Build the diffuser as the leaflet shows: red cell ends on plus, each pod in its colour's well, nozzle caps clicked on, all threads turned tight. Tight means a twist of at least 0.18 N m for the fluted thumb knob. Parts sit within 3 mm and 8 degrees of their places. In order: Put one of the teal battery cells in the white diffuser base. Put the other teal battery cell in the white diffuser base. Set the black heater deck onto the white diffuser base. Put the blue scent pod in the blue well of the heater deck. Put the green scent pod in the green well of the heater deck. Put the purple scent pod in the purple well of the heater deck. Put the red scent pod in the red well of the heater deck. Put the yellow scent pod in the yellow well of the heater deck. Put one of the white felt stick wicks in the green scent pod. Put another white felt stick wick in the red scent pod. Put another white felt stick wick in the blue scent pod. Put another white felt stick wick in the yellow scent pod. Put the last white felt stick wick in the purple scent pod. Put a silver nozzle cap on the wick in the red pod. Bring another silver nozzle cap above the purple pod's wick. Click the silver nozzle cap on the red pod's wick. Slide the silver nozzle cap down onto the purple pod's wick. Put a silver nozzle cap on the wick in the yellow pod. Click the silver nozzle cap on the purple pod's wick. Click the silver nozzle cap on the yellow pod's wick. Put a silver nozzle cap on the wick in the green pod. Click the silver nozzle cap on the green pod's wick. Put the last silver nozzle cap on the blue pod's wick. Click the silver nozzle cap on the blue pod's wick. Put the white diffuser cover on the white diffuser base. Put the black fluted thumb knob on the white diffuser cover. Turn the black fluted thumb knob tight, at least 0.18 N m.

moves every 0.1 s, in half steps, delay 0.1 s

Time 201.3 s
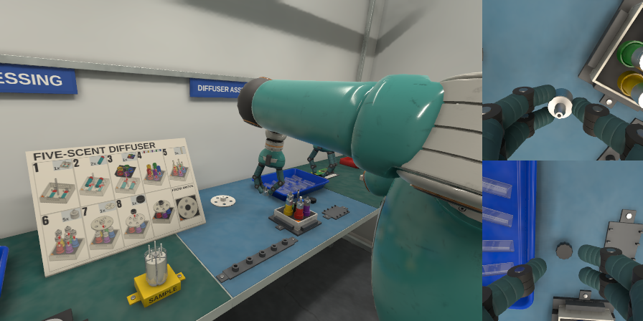C516 R584575479499600500572501430028t500476646i512522647m488522647e652500452 L530577439493600504587508451013t500516645i512486646m488486646e511501369

L589464503499530502500
L592486503498528499500
L588506505498524499500
L562532503500514500500
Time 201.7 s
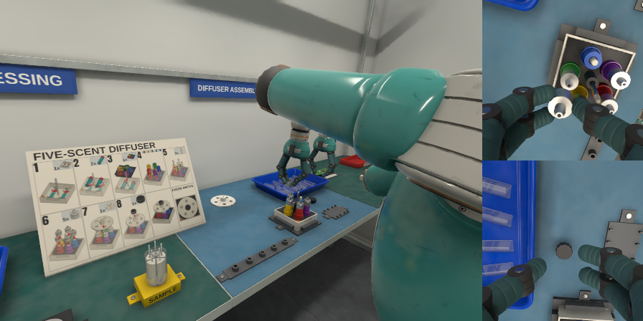C516 R584575479499600500572501430028t500476646i512522647m488522647e652500452 L550571440494600505574508433013t500516645i512486646m488486646e521499373

L532550501
L512538500
hold
hold
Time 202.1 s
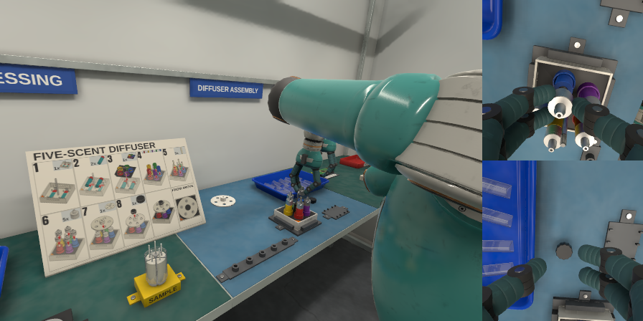C516 R584575479499600500572501430028t500476646i512522647m488522647e652500452 L557579440494600505571508430013t500516645i512486646m488486646e525503375

hold
L498504499499500502500
L498508499
L500514500
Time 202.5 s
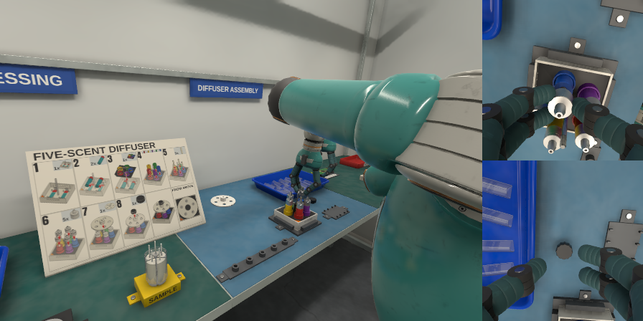C516 R584575479499600500572501430028t500476646i512522647m488522647e652500452 L556579440493600504571508430013t500516645i512486646m488486646e525504375

L500516500
L500518500
L500516500
L500510500
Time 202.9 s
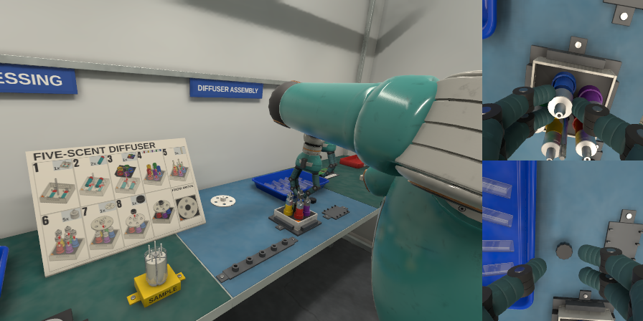C516 R584575479499600500572501430028t500476646i512522647m488522647e652500452 L556583440493600504571508430013t500516645i512486646m488486646e525506375

hold
hold
Lt500491497i500506498m500508498
Lt500497499i500502499m500503499
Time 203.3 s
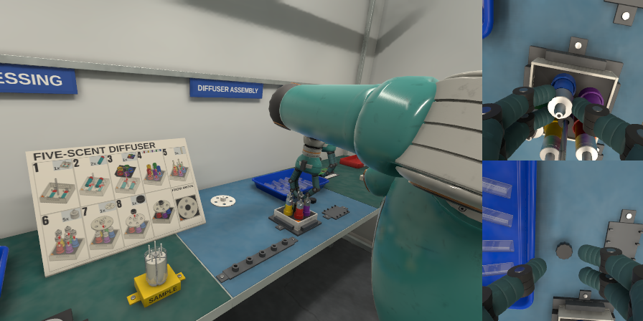C516 R584575479499600500572501430028t500476646i512522647m488522647e652500452 L556584440493600504571508430013t500516645i512486646m488486646e525506375

Lt500501500i500499500m500499500
Lt500502500i500498500m500498500
Lt500503500i500497500m500497500
Lt500504500i500496500m500496500
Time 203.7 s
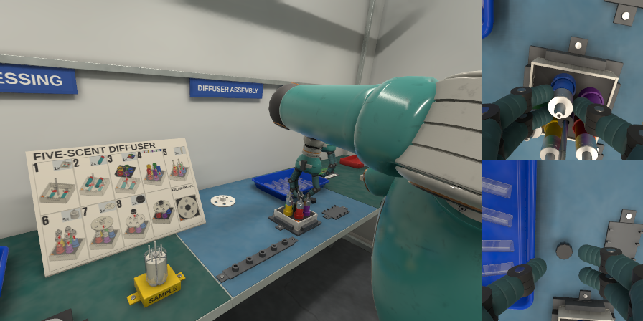C516 R584575479499600500572501430028t500476646i512522647m488522647e652500452 L556584440493600504571508430018t500518645i512483647m488483647e525506375

hold
Li500498500
L500496500
L502480501
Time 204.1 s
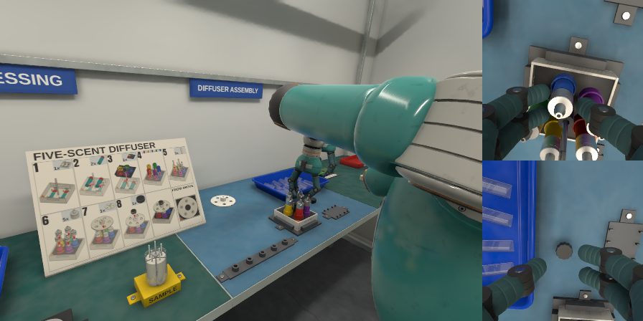C516 R584575479499600500572501430028t500476646i512522647m488522647e652500452 L556583440493600504571508430024t500521645i512480647m488480647e525506375

L502464501497500501500t500496500i500504500m500505500
L501470498i500505500
L502486497500500500500t500496500i500505500m500506500
L501498498t500496500i500505500m500506500
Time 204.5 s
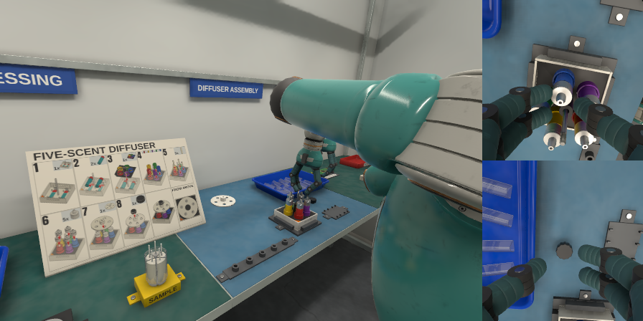C516 R584575479499600500572501430028t500476646i512522647m488522647e652500452 L557578440493600504571508430016t500518645i512484647m488485647e525503375

L500502500t500496500i500505500m500505500
L500504500t500496500i500505500
L500504500t500496500
L500506500t500497499i500503499m500504499
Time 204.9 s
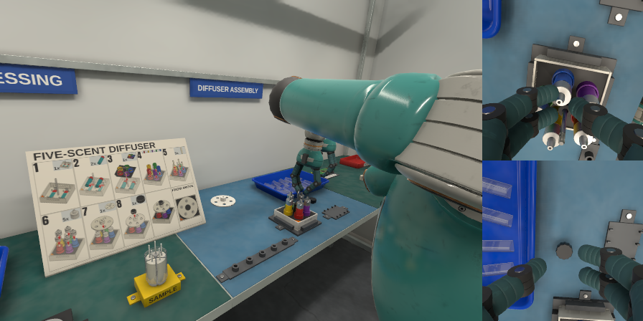C516 R584575479499600500572501430028t500476646i512522647m488522647e652500452 L557578440493600504571508430007t500513645i512489647m488489647e525503375

L500510500t500498500i500501500m500501500
L500516500t500498499i500503499m500503499
L500522500t500500501i500499500m500499500
L500524500i500499500
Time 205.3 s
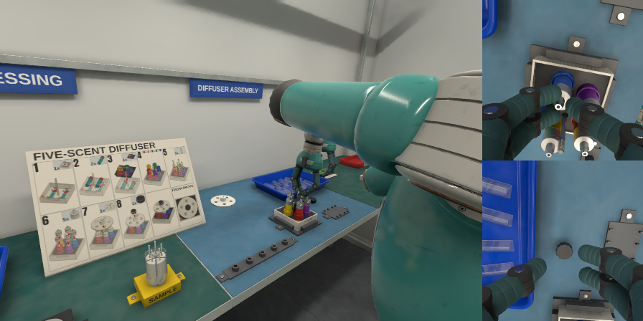C516 R584574479498600500572501430028t500476646i512522647m488522647e652500452 L557581440493600504571508430002t500511645i512492645m488492646e525505375

L502530497t500500501
L502530497
L501526498t500497499i500500501m500500501
L501514498t500495498i500503500m500503500
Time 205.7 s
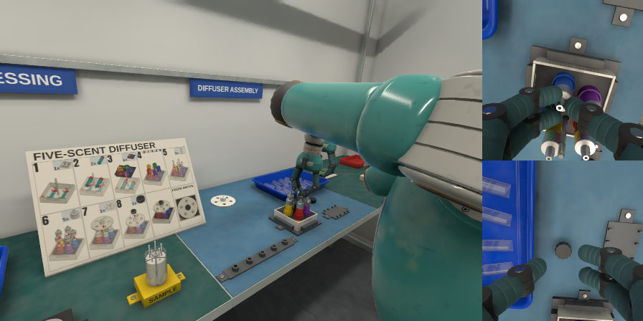C516 R584575478499600500572501430028t500476646i512522647m488522647e652501452 L557581440492600505572509431002t500510645i512492645m488492645e526505375

L501502498t500493497m500504499
L501500498i500504499
Lt500495498
Lt500499500i500500501m500500501
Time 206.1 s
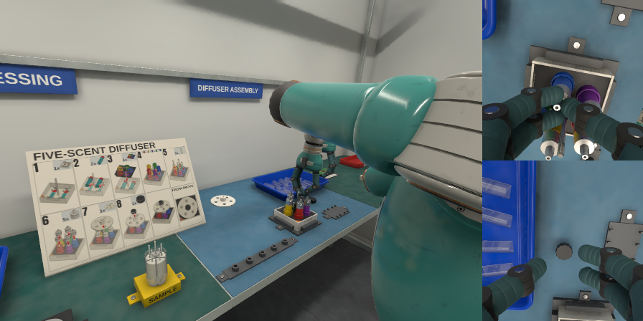C516 R584575479499600500572501430028t500476646i512522647m488522647e652500452 L557581440493600504571508430000t500506643i512494644m488495644e525505375

Li500500501
hold
Lt500500501i500499501m500499501
hold
Lt500504501i500495501m500495501
Lt500511501i500490501m500489501
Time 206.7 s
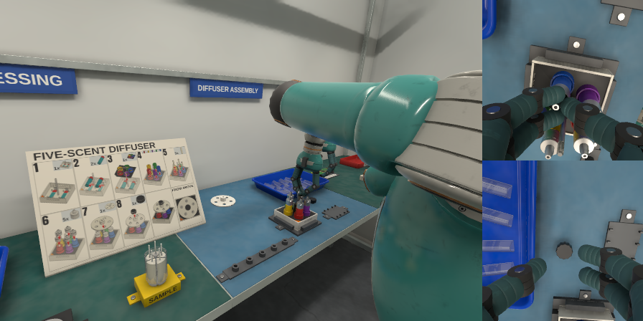C516 R584574479498600500572501430028t500476646i512522647m488522647e652500452 L557581440493600504571508430000t500507644i512494645m488494645e525505375

Lt500514501i500486501m500486501
Li500487502m500486502
Li500489502m500488501
Li500491502m500491501
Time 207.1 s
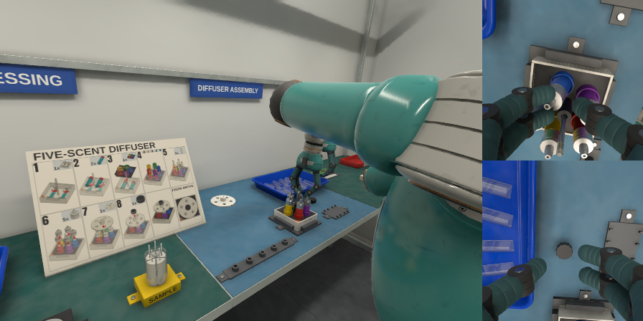C516 R584575479499600500572501430028t500476646i512522647m488522647e652500452 L557581440493600504571508430021t500520646i512482646m488482646e525505375

Lm500496500
L500498500m500501500
L500480500m500503500
L494460499t500502500i500499500m500501500
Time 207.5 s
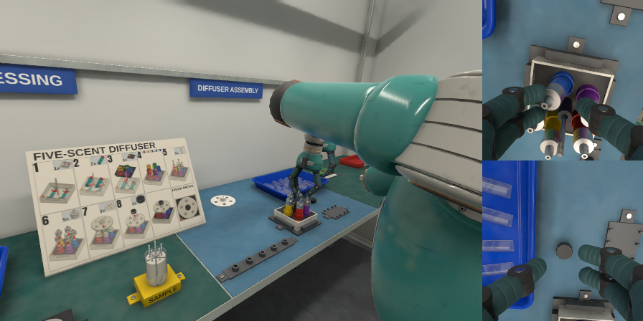C516 R584575479499600500572501430028t500476646i512522647m488522647e652500452 L557580440493600504571508430028t500521646i512476647m488477647e525504375

L477446491i500502499
L455444482500498500500t500502500
L428460472501494498500
L408486462499492497500
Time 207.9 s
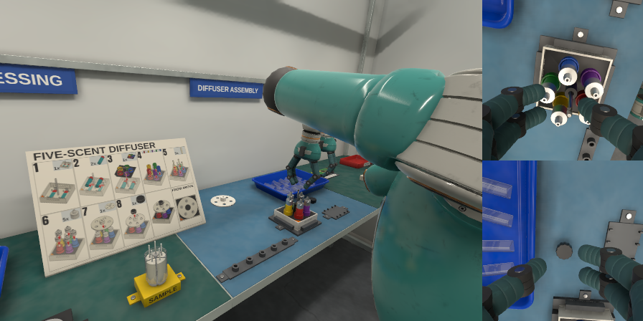C516 R584574479498600500572501430028t500476646i512522647m488522647e652500452 L550569437492600504572508431029t500523646i512477647m488478647e515496370

L400506457498492499500
L399516459500492500500e427494451
L400520460500492500500
L401524458498492499500
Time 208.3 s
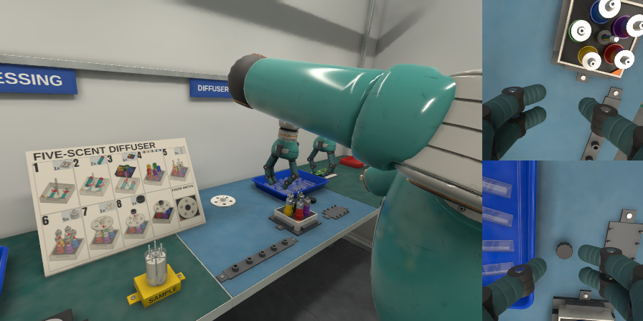C516 R584575479498600500572501430028t500476646i512522647m488522647e652500452 L528570428493600504576508436029t500523646i512477646m488477647e499495359

L403528459499492497500
L402532461501492498500
L404534462500492500500
L405534460500492500500
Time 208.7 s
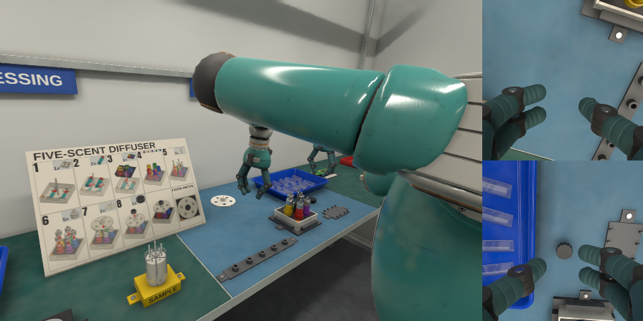C516 R584575479498600500572501430028t500476646i512522647m488522647e652500452 L506577419494600504580507441029t500523646i512477646m488477647e487499347

L405534460500492500500
L408536462501494498500
L419534467501494498500
L434528474e483510473
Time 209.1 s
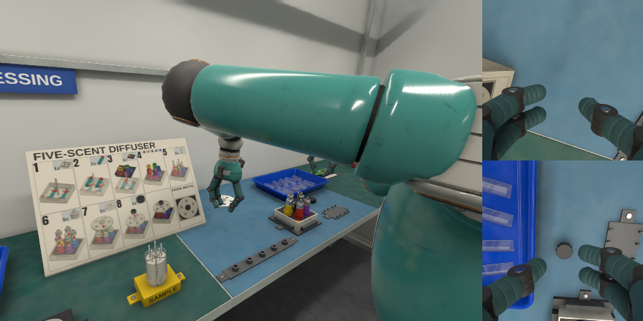C516 R584575479498600500572501430028t500476646i512522647m488522647e652500452 L485584410495600504583506445029t500523646i512477646m488477647e479503337

L464514485
hold
L502500501
hold
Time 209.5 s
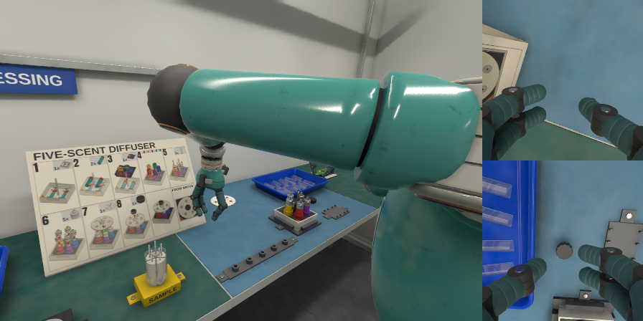C516 R584574479499600500572501430028t500476646i512522647m488522647e652500452 L479587407495600504584507446029t500523646i512477646m488477647e478503335

hold
B502496500
B506490499
B510484499
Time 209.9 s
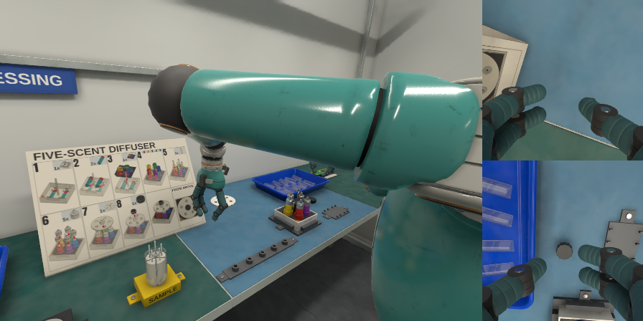C516 R584574479499600501572501430028t500476646i512522647m488522647e653500454 L479587408495600504584507446029t500523646i512477646m488477647e479503337

B513478499
B515473499
B517470498
B519468498
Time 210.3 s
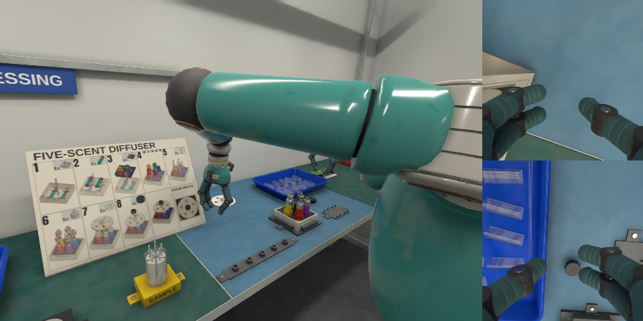C516 R589575491499600500572501430028t500476646i512522647m488522647e659500466 L484587420495600504584507446029t500523646i512477646m488477647e484504350

B520467498
B520466499
B519467499
B518470498
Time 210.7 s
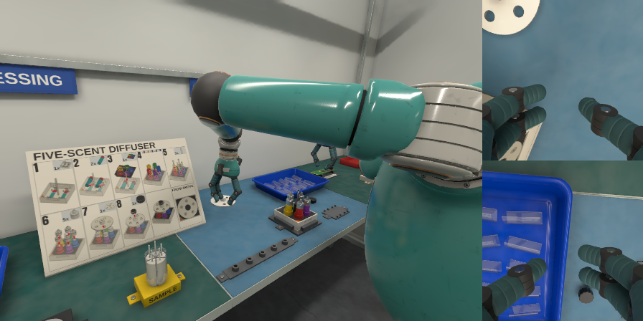C516 R596575508499600500571501430028t500476646i512522647m488522647e665500482 L491587437495600504584507445029t500523646i512477646m488477647e490504367

B516473498
B513478499
B509484500
B506490500
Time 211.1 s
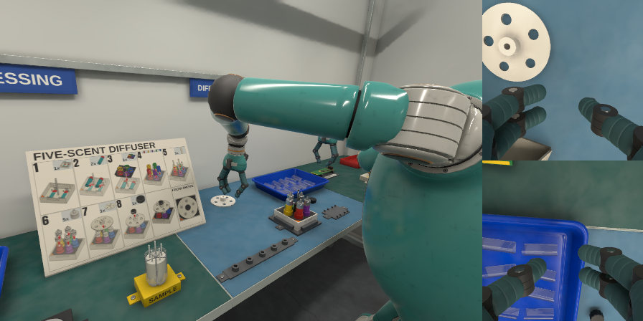C516 R602575520498600500571501429028t500476646i512522647m488522647e670500492 L496587450495600504583507445029t500523646i512477646m488477647e494503378

B503495499
hold
hold
hold
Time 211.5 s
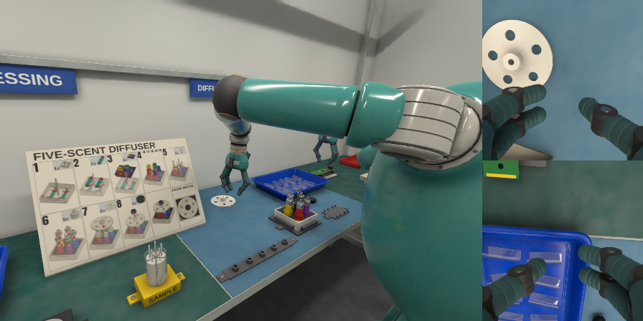C516 R603575522499600500571501429028t500476646i512522647m488522647e671500494 L497587452495600504583507445029t500523646i512477646m488477647e495503380

hold
hold
R488508477500486500500t500496500i500504500m500504500 L488506516
R474518450498470499500 L478512533
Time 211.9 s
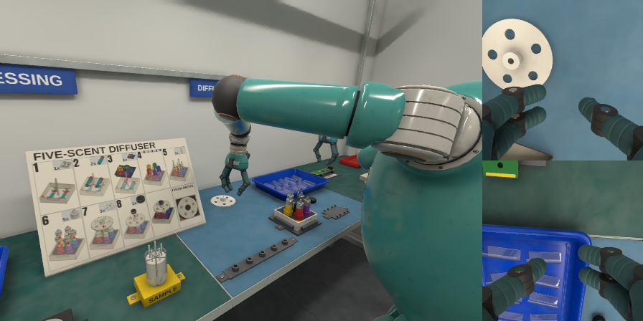C516 R602575520499600500574501432030t500476646i512523647m488523647e670501494 L496587453495600504583507445029t500523646i512477646m488477647e496504381

R465526433498452496500m500503500 L467516548
R461528424498438496500 L461518558
R459528420499432497500 L465516551502498501500
R457528419499430497500 L474512540
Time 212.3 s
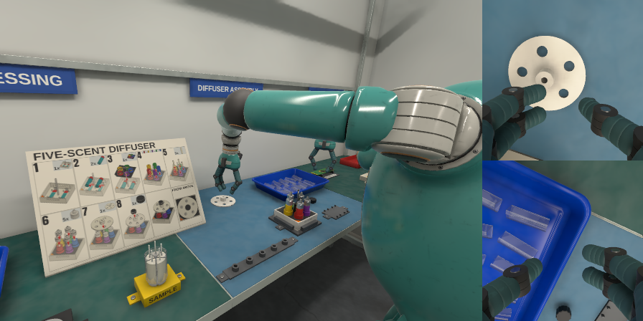C516 R593581503501600499595499470036t500473646i512526647m488526647e664504495 L488591464496600504584506445029t500523646i512477646m488477647e503512391

R458530417499428497500 L484506523
R458530417499428497500
R458530417499430497500e441512498
R459528420502434497500
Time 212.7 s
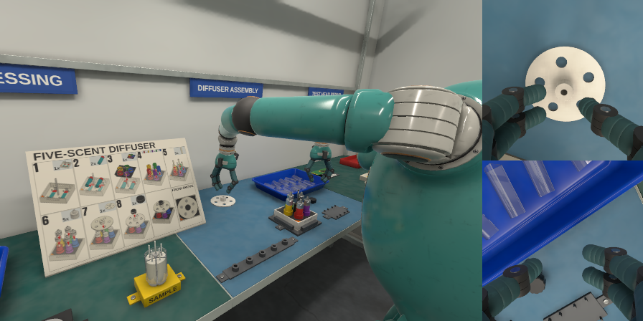C516 R584588485504600501597496525036t500473646i512526647m488526647e652507495 L486592467495600504584506446029t500523646i512477646m488477647e505514395

R465524430502450497500
R473520444501470498500
R484512468500486500500
hold
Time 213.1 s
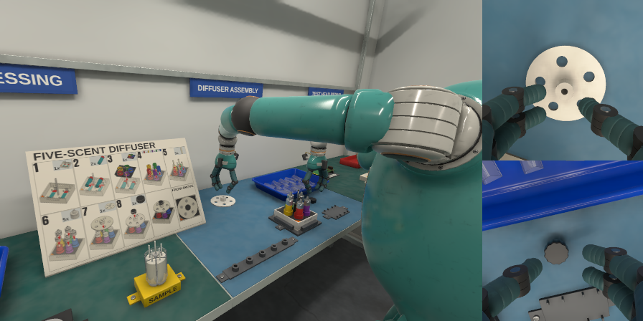C516 R578592473505600504587494550036t500473646i512526647m488526647e642510493 L486592467495600505584507446029t500523646i512477646m488477647e505514394

hold
hold
L501510498
L501518498
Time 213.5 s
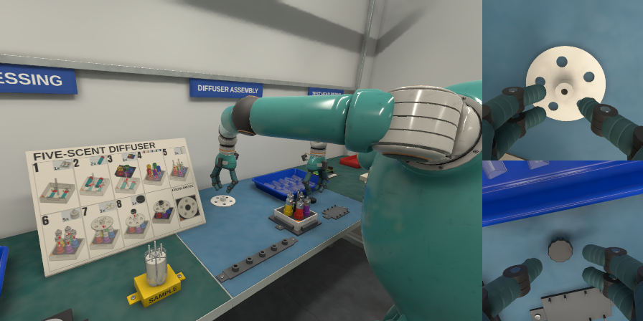C516 R578592473505600504587494550036t500473646i512526647m488526647e642510493 L486593467495600505584507446029t500523646i512477646m488477647e505514394

L502528501499500502500
L500532500t500496500i500504500m500504500
L500532500t500495500i500505500m500505500
L500524500m500505500
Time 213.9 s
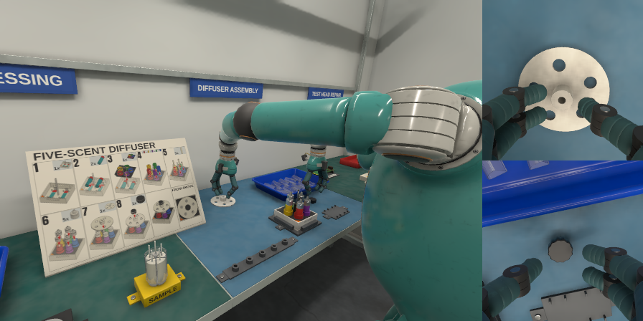C516 R578592473505600503587494549036t500473646i512526647m488526647e642510493 L486599467494600504584507446024t500521646i512480646m488480647e507518396

L500514500i500501500m500502500
L500504500t500493498i500505499m500505499
Lt500498500i500501500m500501500
Lt500497500i500503500m500504500
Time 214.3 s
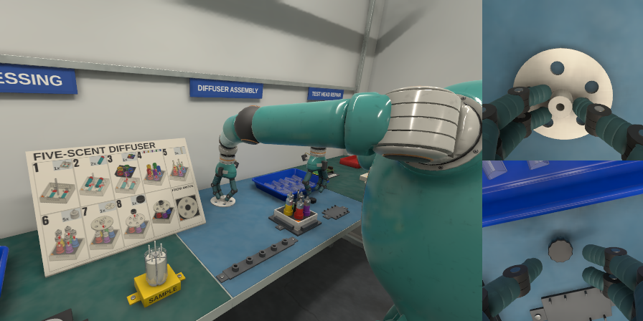C516 R578592473505600503587494549036t500473646i512526647m488526647e642510493 L486601467494600504584507446016t500516645i512483646m488483646e507520396

Lt500502500i500504500m500499500
Lt500501500
Lt500499500i500499500m500501500
Lt500492498i500502499m500506499
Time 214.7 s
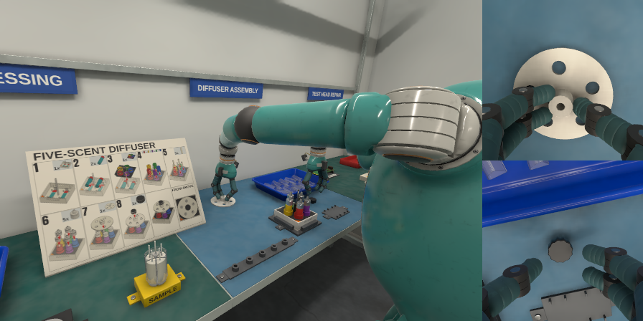C516 R578592473505600503587494549036t500473646i512526647m488526647e642510493 L486601467494600504584507446017t500518645i512485646m488483647e507520396

Lt500489496i500504498m500508498
Lt500493497i500505498m500506498
Lt500493498i500507498m500506498
Lt500492497i500508497m500507497
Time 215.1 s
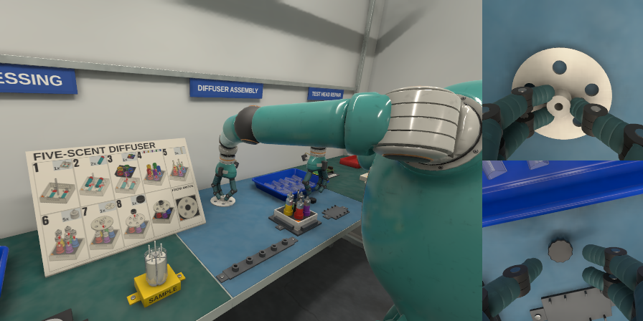C516 R578592473505600503587494549036t500473646i512526647m488526647e642510493 L486601467494600504584507446012t500514645i512485646m488485646e507520396

Lt500491496i500509497m500508497
Lt500490496m500509497
L503496499t500489496i500509497
L510478494
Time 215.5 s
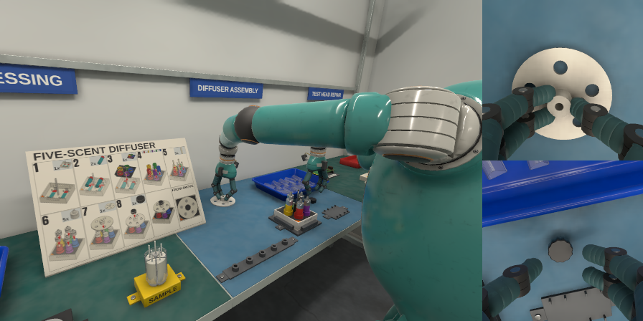C516 R578592473505600503587494549036t500473646i512526647m488526647e642510493 L487601467494600504584507446011t500514645i512486646m488486646e507519396

L522456490
L542442483500502500500t500489495
L563436477500504500500i500510497m500509497
L571438470500504500500t500488494i500510496m500510496
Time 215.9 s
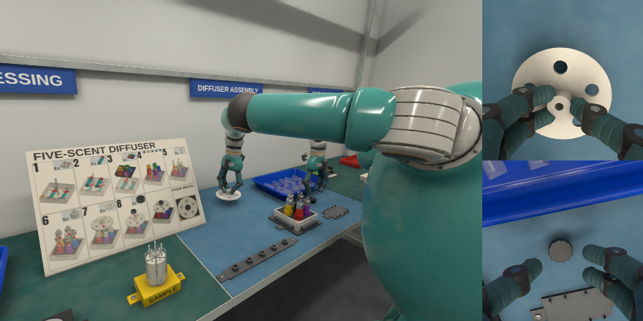C516 R578592473505600503587494549036t500473646i512526647m488526647e642510493 L496589464494600505583508444011t500514645i512486646m488486646e501508390

L574444469499504497500t500486494i500512496m500511496
L578448470499504497500i500512495e492448482
L580448471500504500500
L581450469500504500500
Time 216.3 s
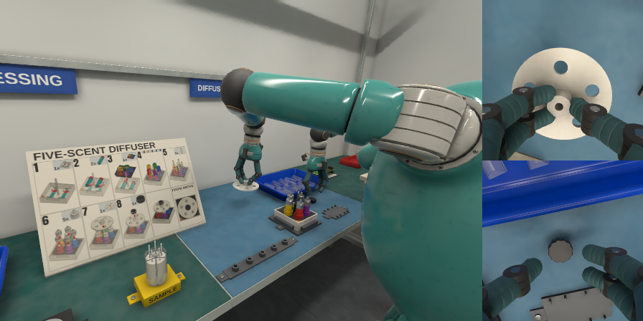C516 R578592473505600503587494549036t500473646i512526647m488526647e642510493 L513577457493600506581509442011t500514645i512486646m488486646e499496385

L579454468498504499500
L570458472
L555468477498502499500
L532484489
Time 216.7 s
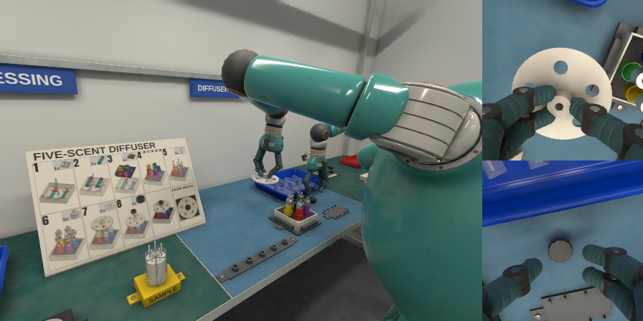C516 R578592473505600503587494549036t500473646i512526647m488526647e642510493 L528568451494600506580509440011t500514645i512486646m488486646e500489384

L509494496
L500500500
hold
hold
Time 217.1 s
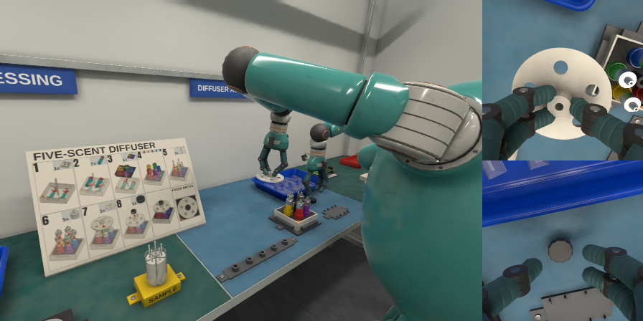C516 R578592473505600503587494549036t500473646i512526647m488526647e642510493 L529567450494600505580508440011t500514645i512486646m488486646e500489384

hold
L526496480
L552494459
L572496445
L579504437e508482502
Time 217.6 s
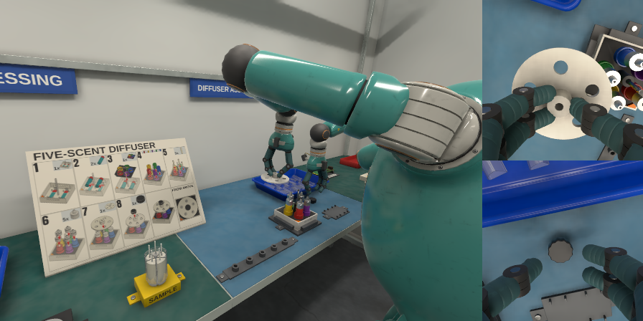C516 R578592473505600503587494549036t500473646i512526647m488526647e642510493 L537566445494600506580508440011t500514645i512486646m488486646e500487383

L573512443e511486509
L560514454
L533510475
L510502492
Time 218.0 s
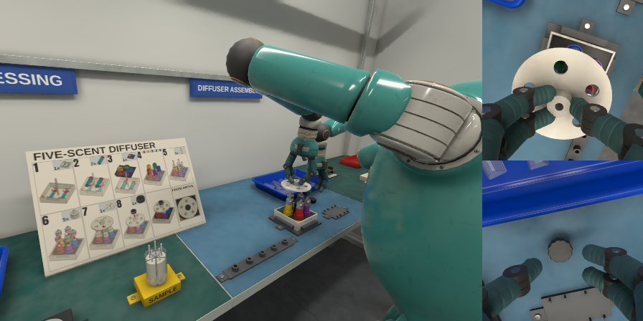C516 R578592473505600503587494549036t500473646i512526647m488526647e642510493 L552569433494600506579509440011t500514645i512486646m488486646e502485385

hold
hold
R500508500 L499504502501498498500
R501518498 L499508502501496498500
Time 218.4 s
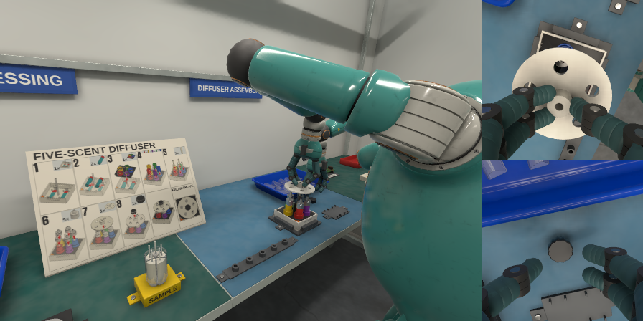C516 R578592473505600503587494549036t500473646i512526647m488526647e642511493 L552569433494600506580508440011t500514645i512486646m488486646e502486385

R501532498 L499514502
R500538500t500504500i500496500m500496500 L499518502
R500538500t500505499i500497499m500497499 L500526500
R500532500t500504500i500497500m500497500 L500534500
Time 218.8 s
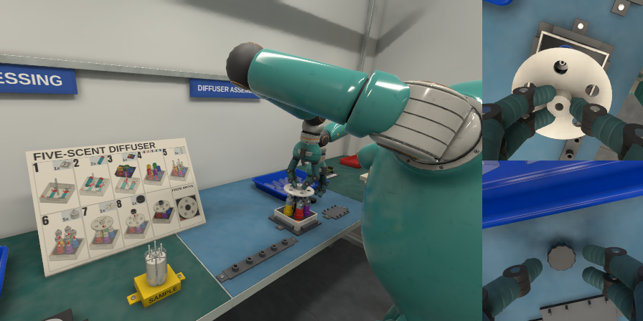C516 R578600473505600503587494549033t500474646i512524647m488524647e641515492 L552572434495600506581508441011t500514645i512486646m488486646e502488386

R500518500t500506498i500496499m500496499 L500534500
Rt500501500i500499500m500499500 L500528500
Rt500499500 L501516498
R500500500
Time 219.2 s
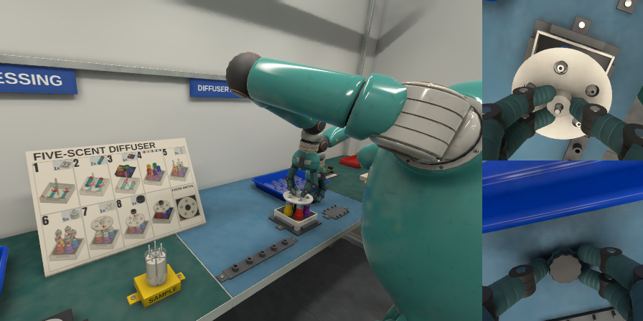C516 R578603473505600503587494549025t500479645i512522646m488521646e641517492 L552579434495600506581508441010t500514645i512486646m488487646e502492387

hold
Rt500503500i500497500m500497500
Rt500504500i500496500m500496500
Rt500504500
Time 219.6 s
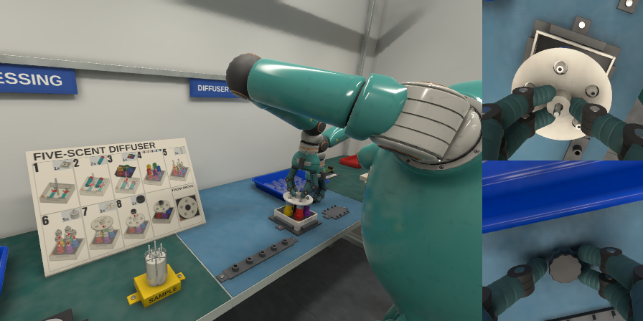C516 R578603473505600503587494549025t500478645i512521646m488521646e641517492 L552579434495600506581508441010t500513645i512486646m488486646e502492387

Rt500499500i500501500m500496500
Rt500503499i500498499m500498499
Rt500510497i500493498m500494498
Rt500515495i500489497m500491497
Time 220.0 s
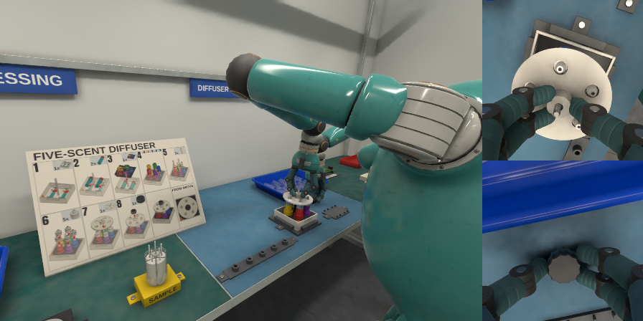C516 R578603473505600503587494549023t500479645i512520646m488519646e641517492 L552579434495600506581508441010t500513645i512486646m488486646e502492387

Rt500511496i500492498m500493498
Rt500511496i500491497m500492497
Rm500491497
Rt500511496
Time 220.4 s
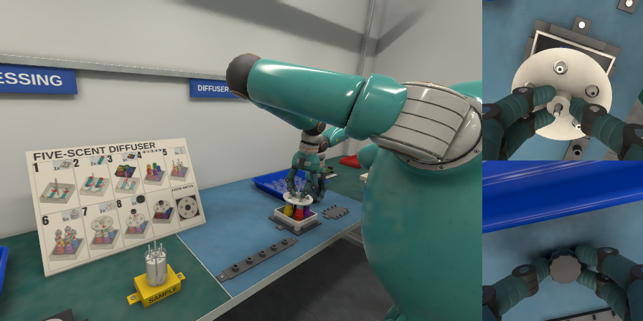C516 R578603473505600503587494549021t500481645i512519646m488519646e641517492 L552579434495600506581508441010t500513645i512486646m488486646e502492387

hold
Rt500512495i500490497 Lm500512495
L500500500
hold
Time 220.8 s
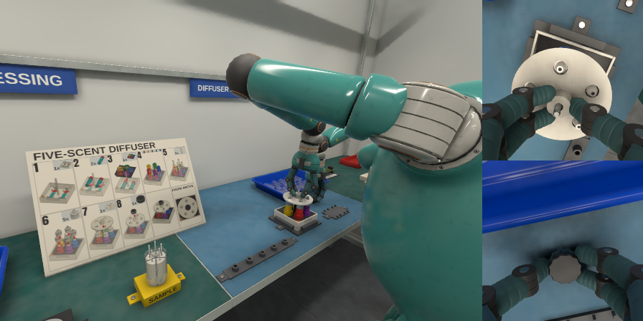C516 R578603473505600503587494549020t500481645i512519646m488518646e641517492 L552579434495600506581508441010t500513645i512486646m488487646e502492387

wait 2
Lt500489495i500510496m500510496
Rm500490497 Lt500495499i500504499m500504499
Rt500513496i500489497 Lt500501500i500499500m500499500
Lt500502500i500498500m500498500
Rt500513495 Lt500503500i500497500m500497500
Lt500504500i500496500m500496500
